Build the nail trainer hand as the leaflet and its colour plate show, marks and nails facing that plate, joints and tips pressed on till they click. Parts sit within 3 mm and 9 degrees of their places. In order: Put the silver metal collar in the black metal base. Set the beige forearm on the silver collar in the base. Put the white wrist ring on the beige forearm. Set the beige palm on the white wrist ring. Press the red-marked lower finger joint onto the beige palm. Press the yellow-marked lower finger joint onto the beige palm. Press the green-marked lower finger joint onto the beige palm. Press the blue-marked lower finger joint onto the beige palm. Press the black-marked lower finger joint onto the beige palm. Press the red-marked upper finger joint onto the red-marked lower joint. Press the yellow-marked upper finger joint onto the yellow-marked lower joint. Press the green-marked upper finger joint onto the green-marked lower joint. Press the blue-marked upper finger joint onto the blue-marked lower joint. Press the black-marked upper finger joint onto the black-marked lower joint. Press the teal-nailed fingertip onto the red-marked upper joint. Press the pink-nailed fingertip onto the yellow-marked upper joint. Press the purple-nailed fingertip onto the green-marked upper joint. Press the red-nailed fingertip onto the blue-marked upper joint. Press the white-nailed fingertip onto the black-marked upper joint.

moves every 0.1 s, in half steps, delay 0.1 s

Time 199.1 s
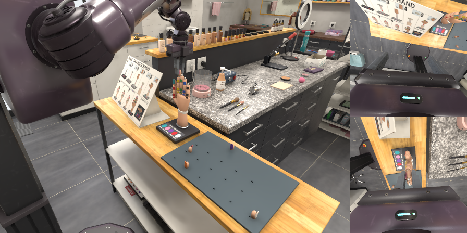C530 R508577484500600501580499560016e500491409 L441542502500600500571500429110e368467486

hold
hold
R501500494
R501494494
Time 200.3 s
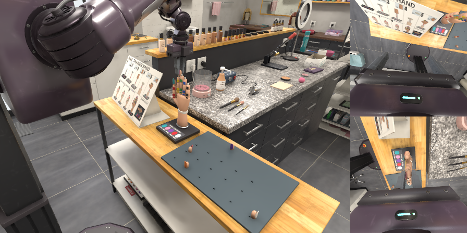C530 R509577485500600500580500560016e500491410 L442542503500600500571500429110e368467486

R501484494
R499460494
R490448490
R480456482
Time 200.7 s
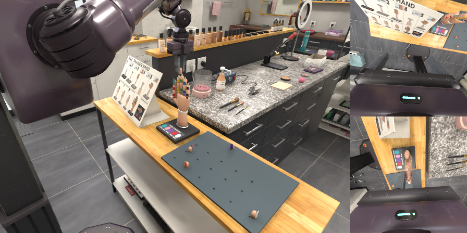C530 R509572485500600500580500560016e499487408 L442543503500600500571500429110e368467486

R477474476
R479490478e502486491
R489500486
hold
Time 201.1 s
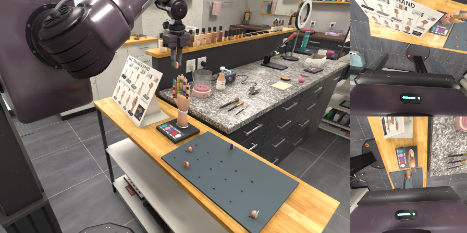C530 R504567481501600500580499560016e500483405 L442542502500600500570500429110e368467486

R499500496
hold
R501500496
R511512504
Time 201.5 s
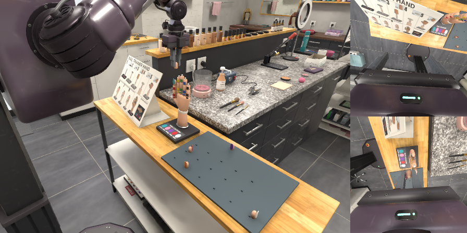C530 R504567481500600500580500560016e500484405 L442542503500600500571500429110e368467486

R519524514500498500500
R515530515
R510532508
R504526499
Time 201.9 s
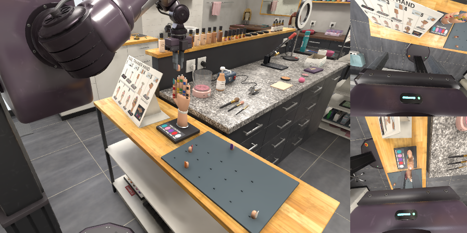C530 R507573484500600500579500561016e499489409 L442542503500600500571500429110e368467486

R501516494
R499506494
hold
hold
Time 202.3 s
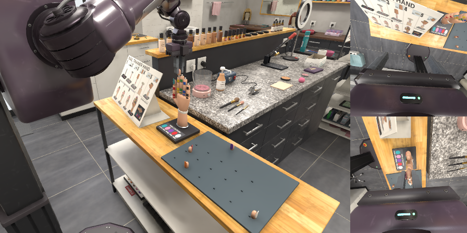C530 R508576484500600500579500561016e499490409 L442542502500600500570500429110e368467486

hold
R499500496
hold
R498500492
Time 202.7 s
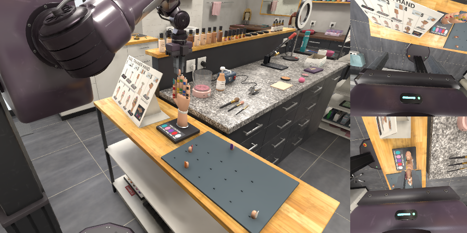C530 R508576485500600500579500561016e499490410 L442542503500600500571500429110e368467486

hold
hold
hold
R501502496
